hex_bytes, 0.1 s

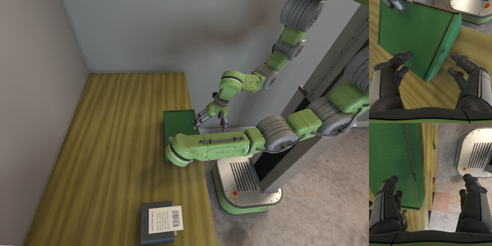R 160 656 551, -17 99 -3, 98 17 12, 126, tips 18 -74 147, 18 74 147, -18 74 147, -18 -74 147. L 25 666 420, 1 84 54, 45 48 -75, 76, tips 19 49 147, 18 -43 146, -18 -59 147, -18 48 146. Base. Camera 1546, 5 76 65, 100 -7 0

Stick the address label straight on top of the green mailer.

8407EE7A48097FF8000008008008008008008008008008008008008007B480D7937A17BE8C482C8007E68008008008008008008008007CF800800800800
